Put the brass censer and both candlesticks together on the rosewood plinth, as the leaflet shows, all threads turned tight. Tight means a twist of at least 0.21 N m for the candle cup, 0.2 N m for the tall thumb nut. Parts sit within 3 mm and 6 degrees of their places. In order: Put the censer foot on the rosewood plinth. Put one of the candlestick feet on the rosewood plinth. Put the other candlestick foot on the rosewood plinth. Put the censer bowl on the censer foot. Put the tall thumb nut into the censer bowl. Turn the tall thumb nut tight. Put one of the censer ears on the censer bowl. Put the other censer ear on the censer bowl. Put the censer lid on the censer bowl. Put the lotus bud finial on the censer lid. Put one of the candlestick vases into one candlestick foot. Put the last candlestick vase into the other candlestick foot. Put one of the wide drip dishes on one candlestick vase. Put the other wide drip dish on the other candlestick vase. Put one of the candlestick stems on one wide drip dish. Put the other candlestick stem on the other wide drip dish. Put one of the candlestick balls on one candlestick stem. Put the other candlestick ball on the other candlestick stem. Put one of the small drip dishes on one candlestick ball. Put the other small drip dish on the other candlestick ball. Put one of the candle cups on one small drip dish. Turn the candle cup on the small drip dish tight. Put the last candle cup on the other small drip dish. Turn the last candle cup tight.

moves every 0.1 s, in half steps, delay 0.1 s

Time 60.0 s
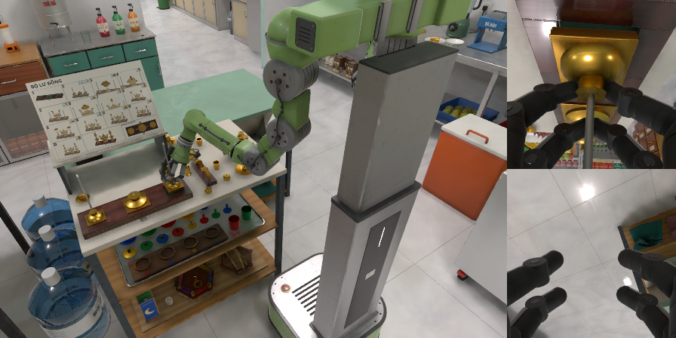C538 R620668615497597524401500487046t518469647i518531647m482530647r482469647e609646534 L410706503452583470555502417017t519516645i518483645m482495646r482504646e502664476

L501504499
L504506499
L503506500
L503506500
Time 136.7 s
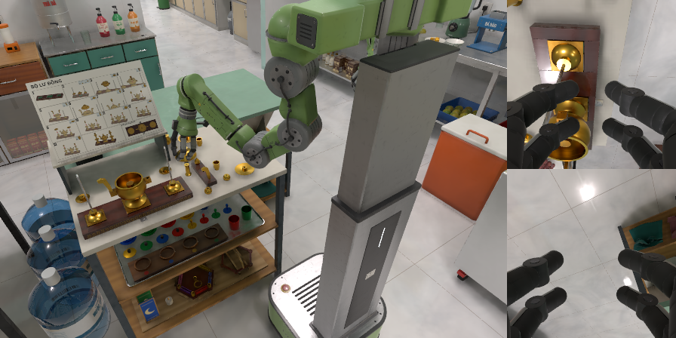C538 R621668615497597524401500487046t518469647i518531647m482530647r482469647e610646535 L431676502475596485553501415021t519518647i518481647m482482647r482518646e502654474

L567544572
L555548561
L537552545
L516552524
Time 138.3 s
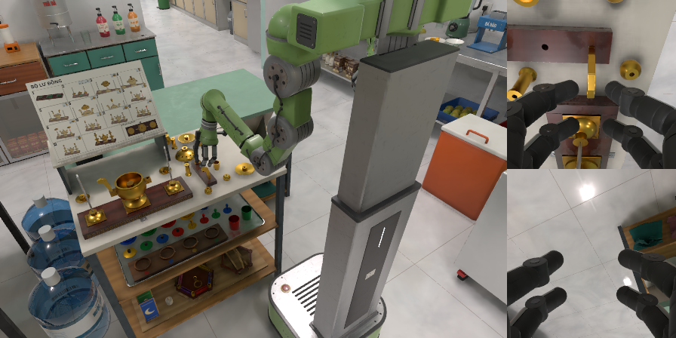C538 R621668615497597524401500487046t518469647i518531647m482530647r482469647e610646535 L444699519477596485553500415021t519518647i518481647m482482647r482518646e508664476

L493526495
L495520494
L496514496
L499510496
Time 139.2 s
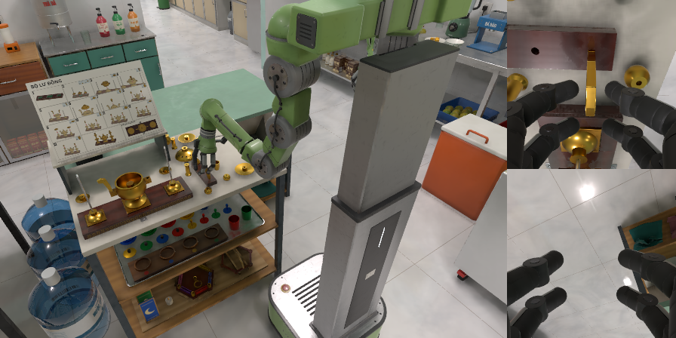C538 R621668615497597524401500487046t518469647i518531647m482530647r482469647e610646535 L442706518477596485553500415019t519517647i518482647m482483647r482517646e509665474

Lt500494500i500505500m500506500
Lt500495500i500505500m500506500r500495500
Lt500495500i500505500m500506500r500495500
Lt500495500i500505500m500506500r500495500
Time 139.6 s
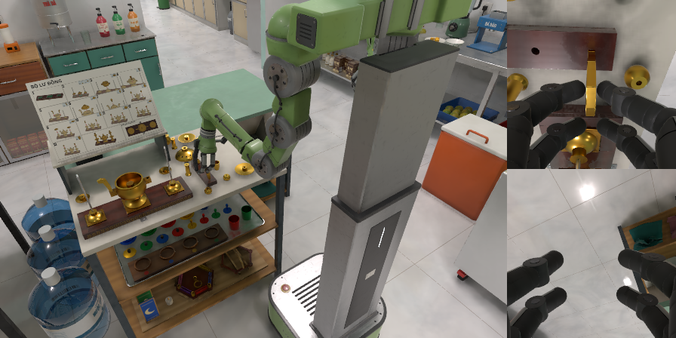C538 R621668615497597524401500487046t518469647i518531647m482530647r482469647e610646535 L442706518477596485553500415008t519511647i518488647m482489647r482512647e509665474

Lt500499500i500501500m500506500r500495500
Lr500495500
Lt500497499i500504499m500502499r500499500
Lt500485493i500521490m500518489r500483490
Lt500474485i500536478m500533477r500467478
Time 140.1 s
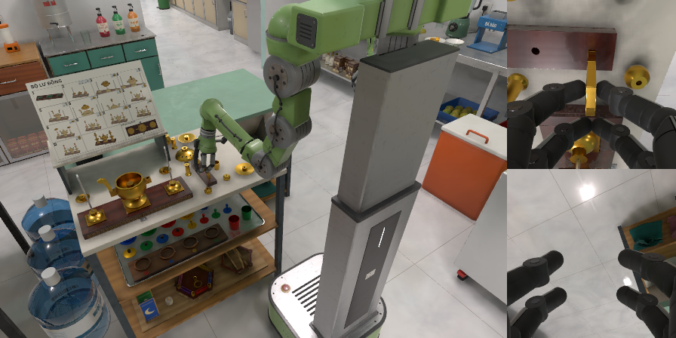C538 R621668615497597524401500487046t518469647i518531647m482530647r482469647e610646535 L442706518477596485553500415005t519509647i518489647m482494647r482508647e509665474

Lt500467478i500544466m500541466r500459467
Lr500460469
Lt500469479m500540468r500461469
hold
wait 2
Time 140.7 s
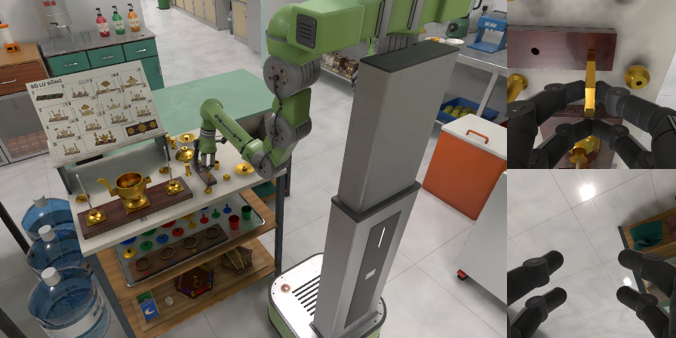C538 R621668615497597524401500487046t518469647i518531647m482530647r482469647e610646535 L442706518477596485553500415001t519507646i518490646m482496645r482506645e509665474

hold
L499500496
hold
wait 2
L500472500
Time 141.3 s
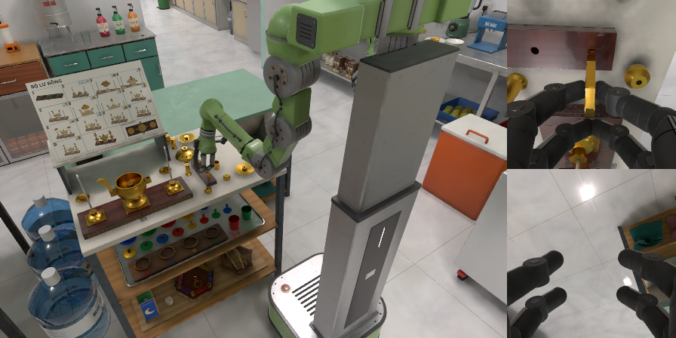C538 R621668615497597524401500487046t518469647i518531647m482530647r482469647e610646535 L442706518477596485553500415001t519507646i518490646m482496645r482506645e509665474

L499442499500504500500
L492422494500528500500
L487418488499552501500
L478424485499568501500
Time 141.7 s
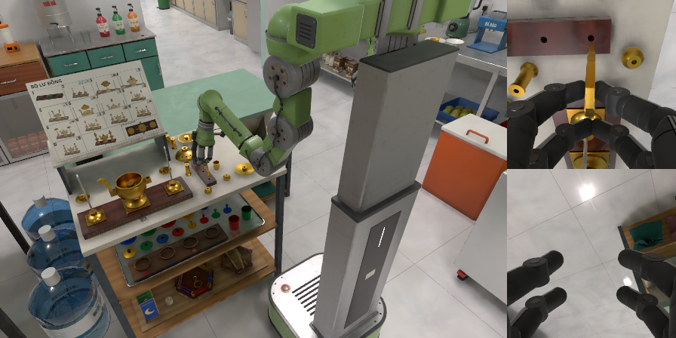C538 R621668615497597524401500487046t518469647i518531647m482530647r482469647e610646535 L441694517475596489542500409001t519507646i518490646m482496645r482506645e507664475

L471436483499574501500
L467444481500576500500
L466448480500574500500
L466450480500574500500
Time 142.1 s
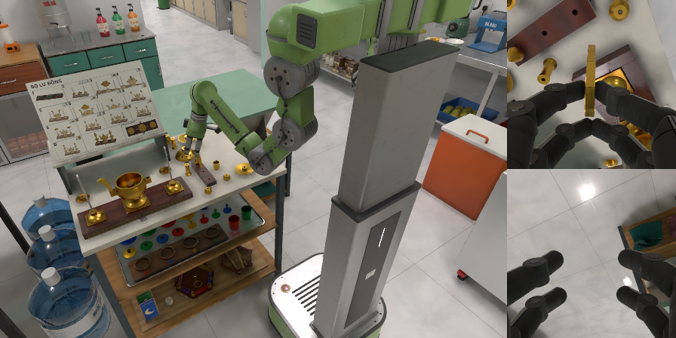C538 R621668615497597524401500487046t518469647i518531647m482530647r482469647e610646535 L435681514472596503491500400001t519507646i518490646m482496645r482506645e506661474

L467450481500574503500
L468450483500574503500
L468450483500574503500
L467452481500574500500
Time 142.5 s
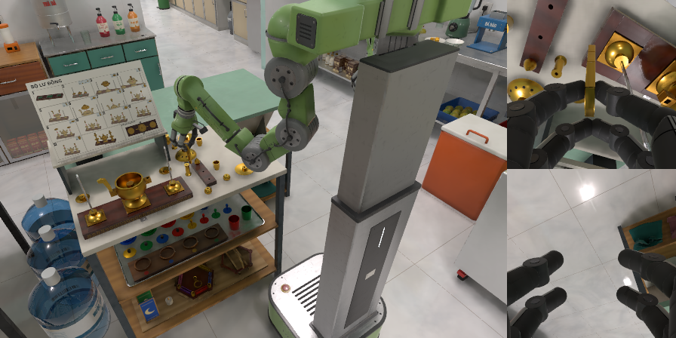C538 R621668615497597524401500487046t518469647i518531647m482530647r482469647e610646535 L428671511476596517442500418001t519507646i518490646m482496645r482506645e500656472

L466456480500576500500
L464460481501576501500
L461466481501576501500
L461474481501574501500
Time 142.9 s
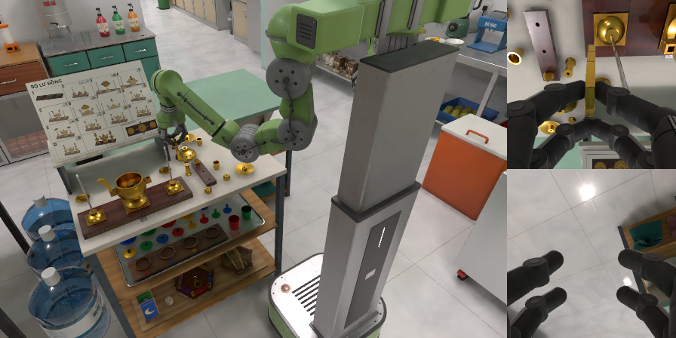C538 R621668615497597524401500487046t518469647i518531647m482530647r482469647e610646535 L421663508488596527409500459001t519507646i518490646m482496645r482506645e491646471

L461482481501574501500
L463492479501574501500
L461502481500574500500
L460508479500574500500
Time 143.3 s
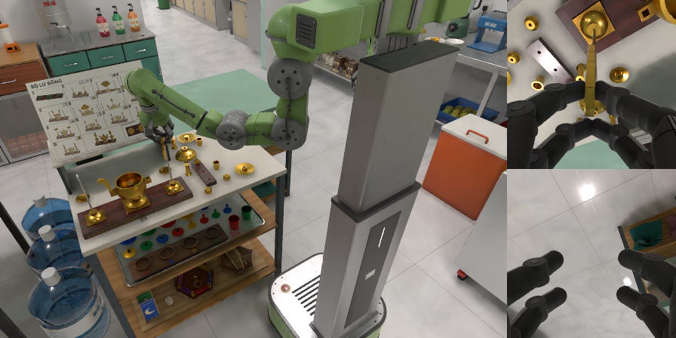C538 R621668615497597524401500487046t518469647i518531647m482530647r482469647e610646535 L413660504504595530401500511001t519507646i518490646m482496645r482506645e481633470

L457510479500574500500
L457516479501574501500
L459522481501574501500
L466534482501568501500e444454512
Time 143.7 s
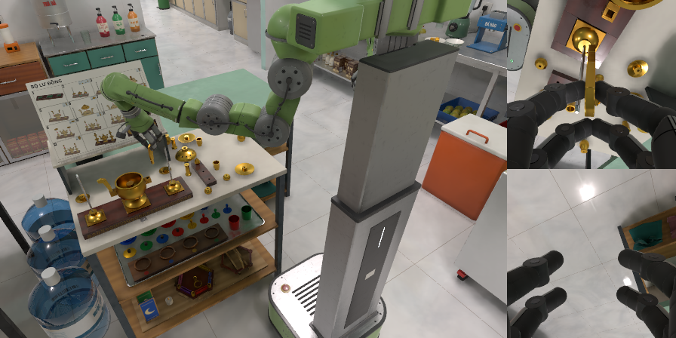C538 R620668615497597524401500487046t518469647i518531647m482530647r482469647e610646535 L404663500519595525420501560001t519507646i518490646m482496645r482506645e469620471

L472544487499560501500e454476514
L486550494499540501500
L497546497500520503500
L503526500500508503500
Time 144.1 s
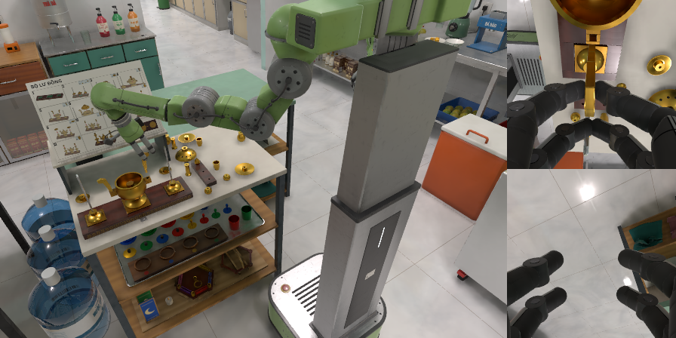C538 R620668615497597524401500487046t518469647i518531647m482530647r482469647e610646535 L399672497527595516447501585001t519507646i518490646m482496645r482506645e459614473

L504510499
hold
hold
hold
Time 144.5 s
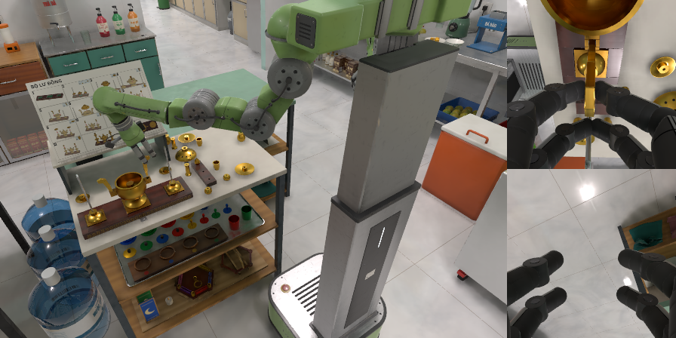C538 R621668615497597524401500487046t518469647i518531647m482530647r482469647e610646535 L400674497527595515448501586001t519507646i518490646m482496645r482506645e459616473

hold
hold
L504498499
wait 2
L503496500
Lt500470480i500544466
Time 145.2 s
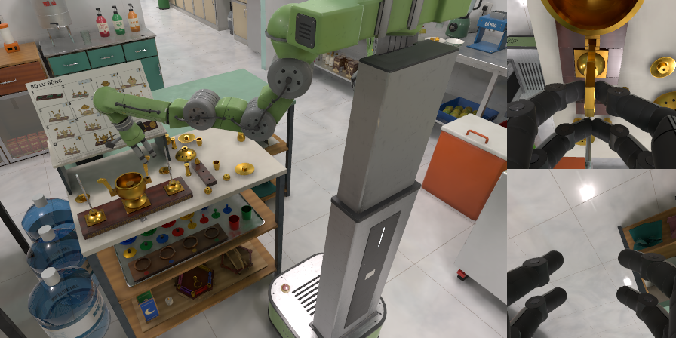C538 R620668615497597524401500487046t518469647i518531647m482530647r482469647e610646535 L400674497527595515448501586001t519507646i518490646m482496645r482506645e459616473

L503500500
L501506499497500500500
L501510499
L500508500
L503508500
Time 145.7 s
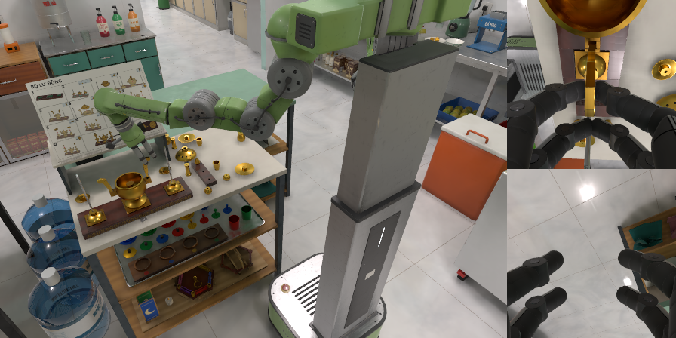C538 R620668615497597524401500487046t518469647i518531647m482530647r482469647e610646535 L400676498527595514448502586001t519507646i518490646m482496645r482506645e458617474

L503508500
L504508499
L501506499
L503508497
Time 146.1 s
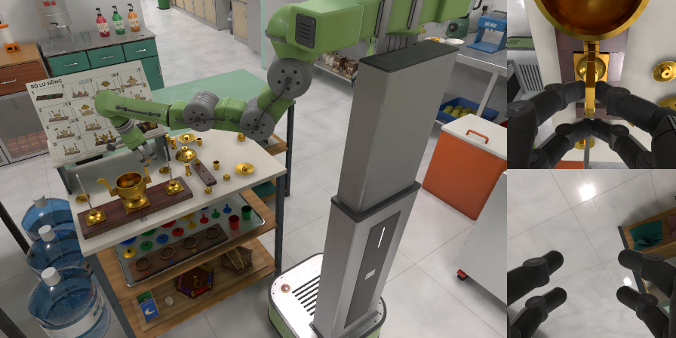C538 R620668615497597524401500487046t518469647i518531647m482530647r482469647e610646535 L400678498527595514448502586001t519507646i518490646m482496645r482506645e459618474

L501508499
L504508499
L503506500
L503506500
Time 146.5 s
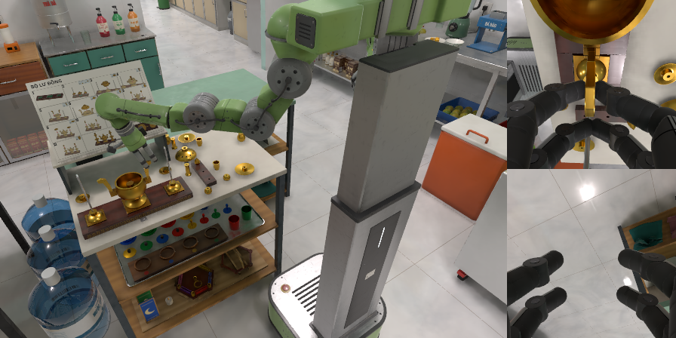C538 R620668615497597524401500487046t518469647i518531647m482530647r482469647e610646535 L400680498527595514448502586001t519507646i518490646m482496645r482506645e458619474

hold
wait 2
Lt500484491i500526486m500523486r500478487
Lt499500500i500501500m500501500r500499500
Lt500501500i500499500m500499500r500501500
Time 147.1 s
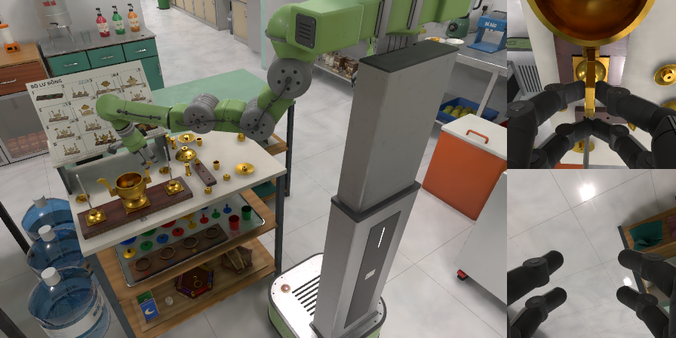C538 R620668615497597524401500487046t518469647i518531647m482530647r482469647e610646535 L400681498527595514448502586001t519507646i518490647m482496645r482506645e458620474

Lt500501500i500499500m500499500r500501500
Lt500501499i500499499m500499499r500501499
Lt500502499i500498499m500498499r500502499
Lt500508499i500492499m500490500r500508500
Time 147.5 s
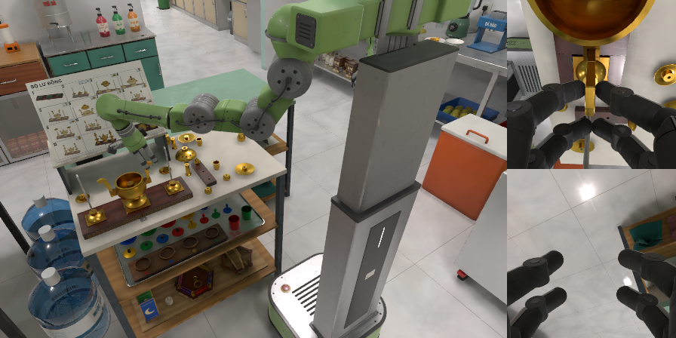C538 R620668615497597524401500487046t518469647i518531647m482530647r482469647e610646535 L400681498527595514448502586007t519510647i518487647m482494646r482508646e459620474

Lt500508500i500492500m500489501r500509501
Li500496500
Lt500502501m500495501r500504501
L499484496t500505500i500496500m500493500r500507500
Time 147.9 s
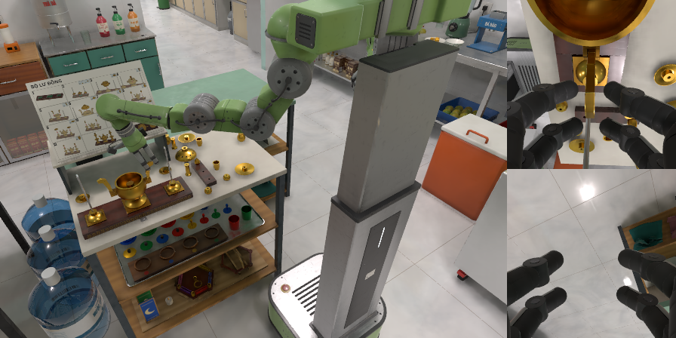C538 R620668615497597524401500487046t518469647i518531647m482530647r482469647e610646535 L400681498527595514448502586022t518518646i518481646m482484646r482516646e459620474

L492460494t500509500i500492500m500489500r500511500
L489444497500490500500i500492500r500509500
L488440505501470499500
L496456517501452499500
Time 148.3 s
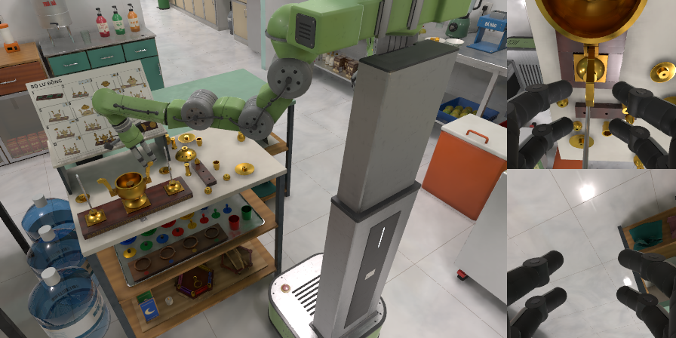C538 R620668615497597524401500487046t518469647i518531647m482530647r482469647e610646535 L398675497527595515446502584036t518526646i518475646m482474646r482526646e457616473

L504478531503438497500
L513500553503432497500
L514508579503430497500
L516512596504430499500
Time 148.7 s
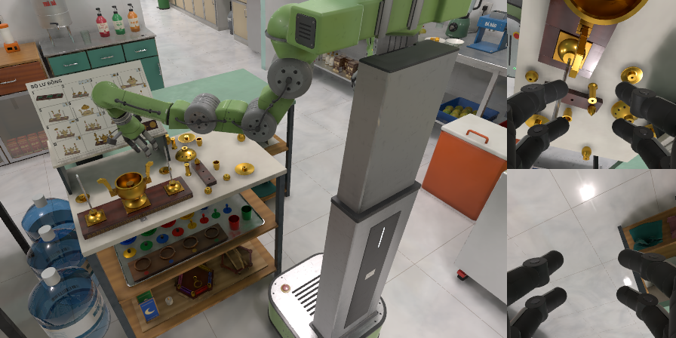C538 R620668615497597524401500487046t518469647i518531647m482530647r482469647e610646535 L397669504519595526417502556039t518527646i518472646m482472646r482527646e460621473

L518512602504430499500
L524516602506428500500
L530518597506428500500
L537524587506428500500
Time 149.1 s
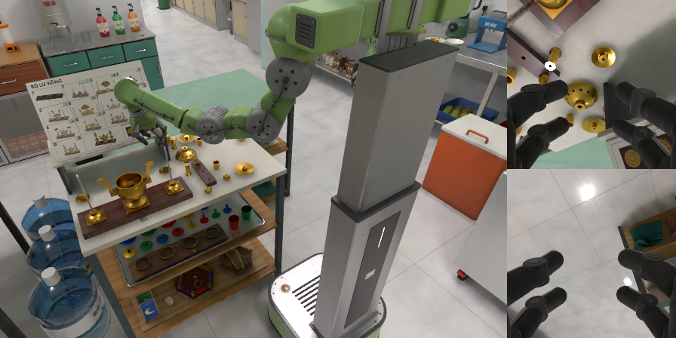C538 R620668615497597524401500487046t518469647i518531647m482530647r482469647e610646535 L400673528502594535400501504039t518527646i518472646m482472646r482527646e470637481

L542528578504428502500
L547534571504428502500
L550536565504428502500
L550540565505428503500
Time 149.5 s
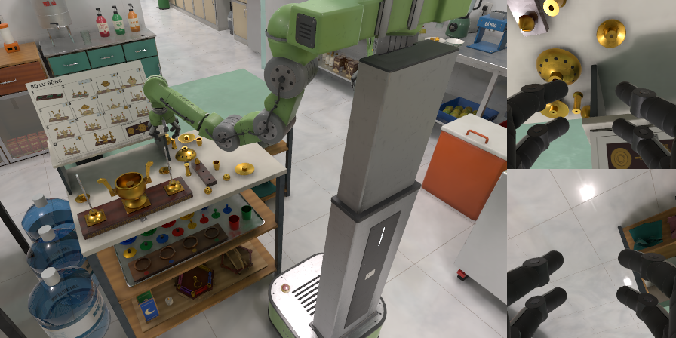C538 R621668615497597524401500487046t518469647i518531647m482530647r482469647e610646535 L407678542486593534408500461039t518527646i518472646m482472646r482527646e479645485

L547542565504430504500
L543546569503430503500
L534546574503428503500
L524550569503434503500
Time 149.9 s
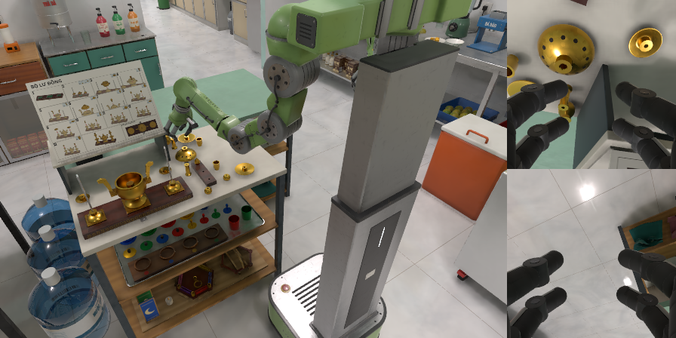C538 R621668615497597524401500487046t518469647i518531647m482530647r482469647e610646535 L415687556468592524439500421039t518527646i518472646m482472646r482527646e490651491

L511554557503446503500
L498552537503464503500
L488544516501480501500
L489532502
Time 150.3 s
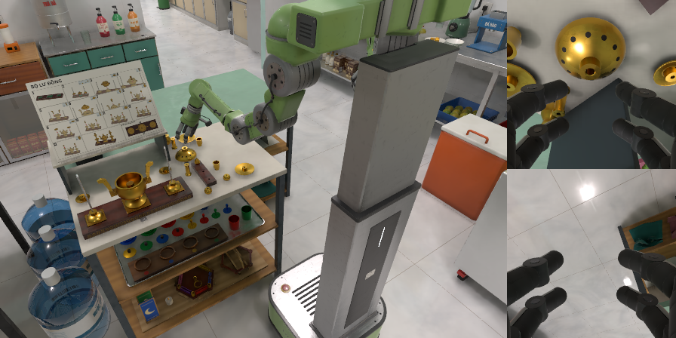C538 R621668615497597524401500487046t518469647i518531647m482530647r482469647e610646535 L417698569459591511473499404039t518527646i518472646m482472646r482527646e490649501

hold
hold
hold
hold
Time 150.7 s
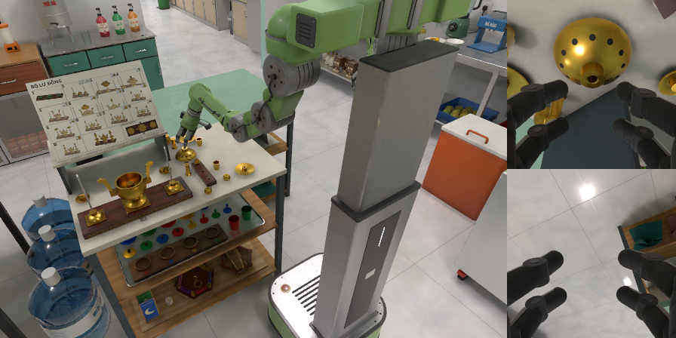C538 R621668615497597524401500487046t518469647i518531647m482530647r482469647e610646534 L416702569459591510476500403039t518527646i518472646m482472646r482527646e489648502

hold
hold
L497500497
hold
L499498496
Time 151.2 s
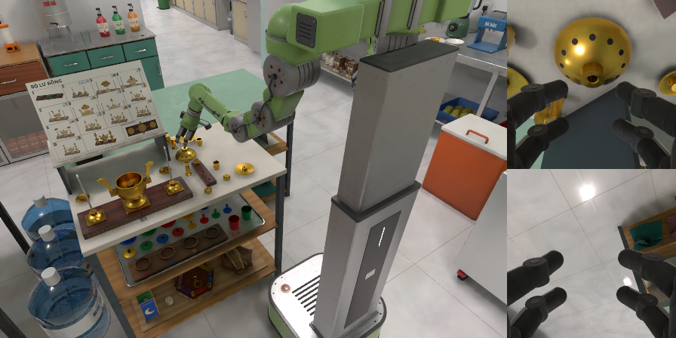C538 R621668615497597524401500487046t518469647i518531647m482530647r482469647e610646535 L416703569459591510476500403039t518527646i518472646m482472646r482527646e489648502

hold
hold
L494512500500498500500
L487524501503498500500
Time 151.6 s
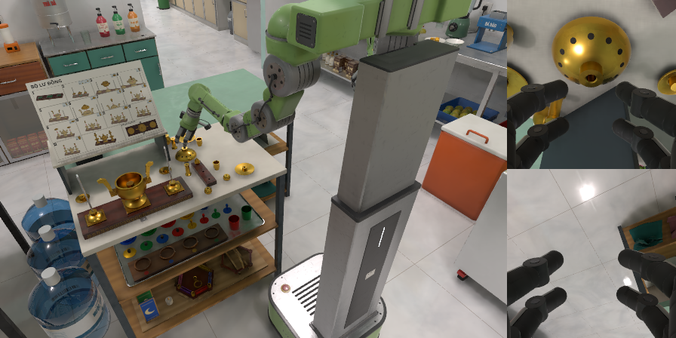C538 R621668615497597524401500487046t518469647i518531647m482530647r482469647e610646534 L415703569459591510476500403039t518527646i518472646m482472646r482527646e489648502

L486530502
L486530502
L487526501500500500500
L490522501
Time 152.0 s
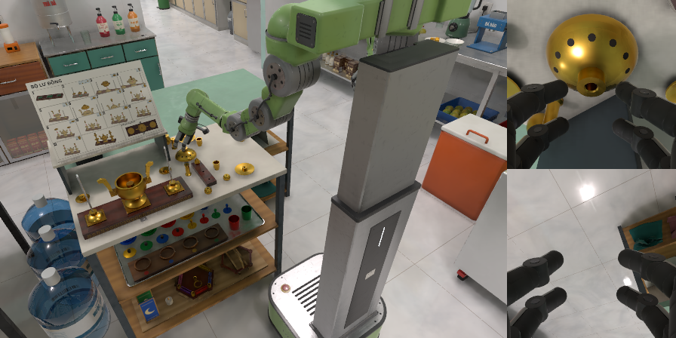C538 R621668615497597524401500487046t518469647i518531647m482530647r482469647e610646534 L412709570459591510477500403039t518527646i518472646m482472646r482527646e487647503

L494516500
L496510498
L497504500
hold
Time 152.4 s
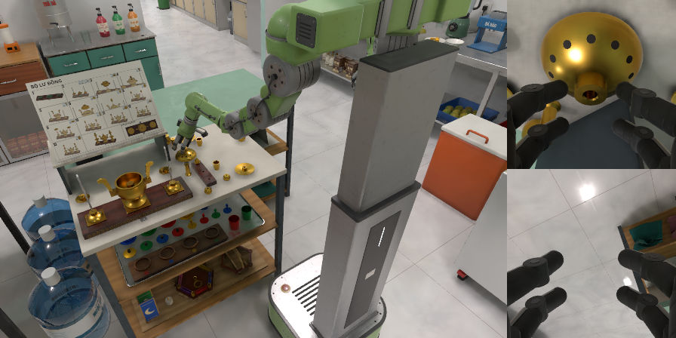C538 R621668615497597524401500487046t518469647i518531647m482530647r482469647e610646534 L411712570459591510477500403039t518527646i518472646m482472646r482527646e486646504

hold
Lt500498500i500502500m500502500r500498500
Lt500492500i500508500m500508500r500492500
Lt500489500i500512500m500512500r500488500
Lt500489500i500512500m500512500r500488500
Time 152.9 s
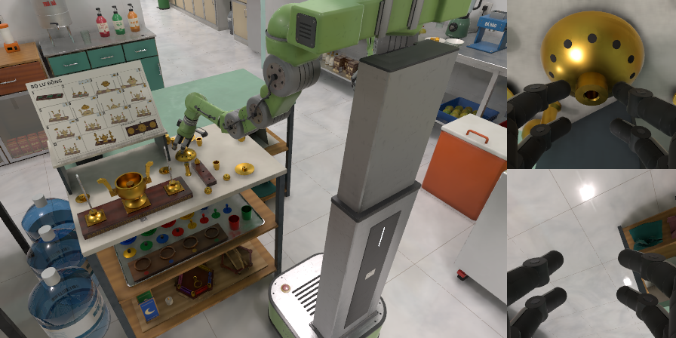C538 R621668615497597524401500487046t518469647i518531647m482530647r482469647e610646534 L411713570459591510477500403030t518522646i518476646m482476647r482523647e485646505

Lt500495500i500505500m500505500r500495500
Lt500489495i500517493m500514493r500486493
Lt500478488i500533481m500529483r500472483
Lt500469481i500543471m500536474r500464474
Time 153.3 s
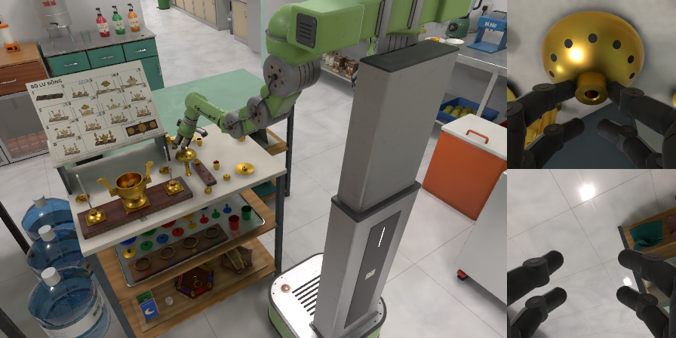C538 R621668615497597524401500487046t518469647i518531647m482530647r482469647e610646534 L411712570459591510477500403020t518518646i518482646m482494641r482506641e485646505

Li500541474m500527482r500473482
Lt500467482i500543473m500528482r500471482
hold
hold
L502474496
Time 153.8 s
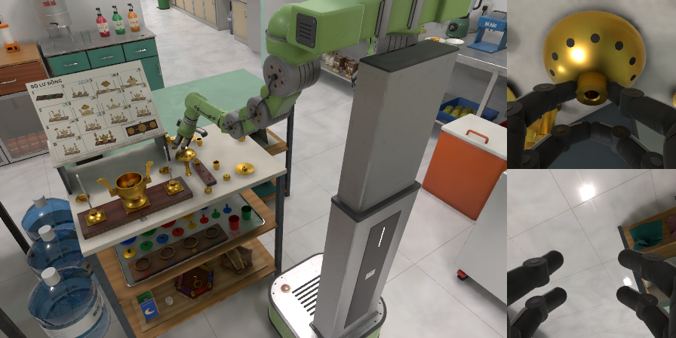C538 R621668615497597524401500487046t518469647i518531647m482530647r482469647e610646534 L411712570459591510477501403019t518517646i518482646m482495641r482504641e485646505

L505446490
L513426470
L522422440
L510424418
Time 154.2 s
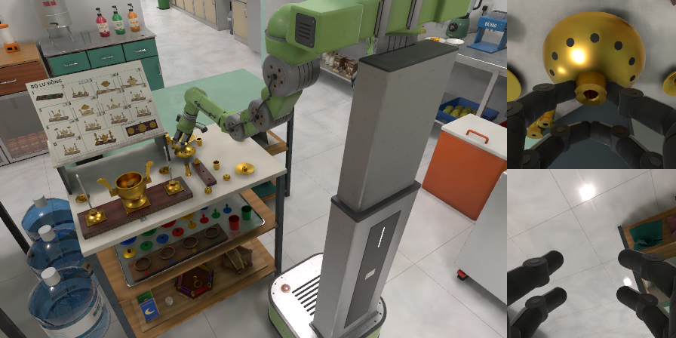C538 R620668615497597524401500487046t518469647i518531647m482530647r482469647e610646534 L412704568459591510477501403019t518517645i518482646m482495641r482504641e488648502

L491426409
L476430407500500500500
L468430410
L463430410
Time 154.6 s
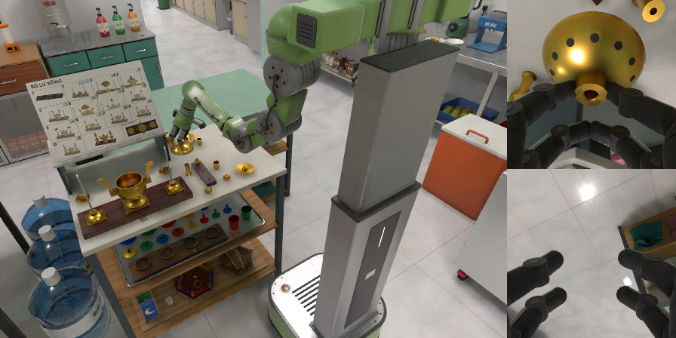C538 R621668615497597524401500487046t518469647i518531647m482530647r482469647e610646535 L412688548459590511476501403019t518517645i518482646m482495641r482504641e491652489

L460430413
L455430414500500500500
L454428415
L450428416
